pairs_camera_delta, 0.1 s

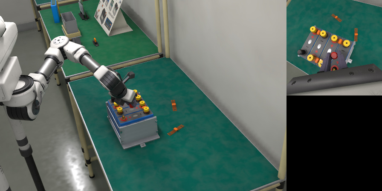R -53 36 1676, 36 42 83, 84 24 -48, 21. Base. Camera 1160, -8 -82 -57

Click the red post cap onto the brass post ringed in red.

position x=-27 y=+19 z=-15 rotation rx=-0.1 ry=-2.3 rz=-1.0 grip=-21 | base forward=+0 left=+0 turn_left=+0.0
